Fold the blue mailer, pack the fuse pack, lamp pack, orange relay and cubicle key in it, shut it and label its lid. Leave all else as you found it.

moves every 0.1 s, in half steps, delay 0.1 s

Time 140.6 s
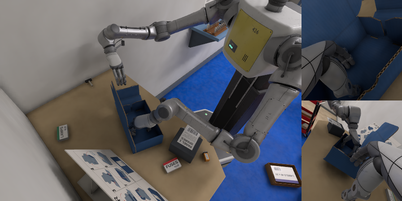C550 R465671429510597476538474411074t511507634i525599636m506595635r489595631e523637501 L496699364498600505600502505054t513484634i525414635m506415636r488414631e601661323

R500554500489500496500t501505500i500495500m500495500r500495500
R506558483481500493500t501505500i500495500m500495500r500495500
R516554459468500487500t501504500i500495500m500496500r500496500
R527542437457500482500t500501500i500499500m500499500
R533520424457500482500t500508500i500496500m500497500
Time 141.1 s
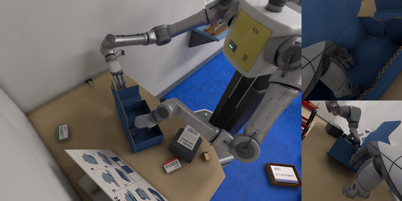C550 R466685426517590461536457417057t513514634i525588636m506587635r489587631e525642496 L496699364498600505600502505054t513484634i525414635m506414635r488414631e601661323

R535500422463500485500t501514499i500493499m500496499
R534488426472500488500t500499500i500498500m501500500
R531486435478500489500t499496500i500501500m500501500r500499500
R527486439483500492500t499493501i500503501
R526482444489500496500t500498500i500501500r500499500
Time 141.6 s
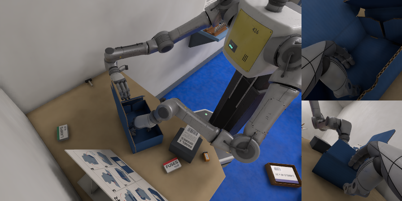C550 R474685406528571435528430435049t513519634i525584635m507584635r489586631e528645483 L496699364498600505600502505054t513484634i525414635m506414635r488414631e601661323

R525480448493500497500e512512488
R522482454502500500500t500501500i500499500m500500501r500499500
R517486463509500505500
R514490472520500509500r500498500
R509498480530502514500t500505500i500497500m500499500
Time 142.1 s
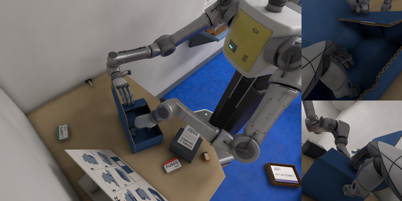C550 R480680393529569434528428437051t513518634i525585635m506584635r489585631e530648480 L496699364498600505600502505054t513484634i525414635m506414635r488414631e601661323

R508504485539502518500t501508499i500496499m500498499r500494500
R508508487544504526500t500507499r500495500
R510514486543506532500t500507499i500497500m500497500r500495500
R510522486538508539500t500506499 Lt500499501
R508528489531508544500t500506499 Lm501500501
